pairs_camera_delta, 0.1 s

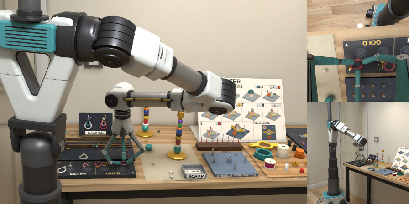R -112 252 1424, 0 97 26, -90 -11 42, 25, tips 0 -18 167, 17 10 167, -18 10 167. Base. Camera 720, 7 -94 -33

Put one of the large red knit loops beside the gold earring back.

position x=+2 y=-31 z=-11 rotation rx=+0.1 ry=+0.0 rz=+0.0 grip=-15 thumb thumb_x=+0 thumb_y=+3 thumb_z=-2 index index_x=-5 index_y=-3 index_z=-2 middle middle_x=+5 middle_y=-3 middle_z=-2 | base forward=+0 left=+0 turn_left=+0.0
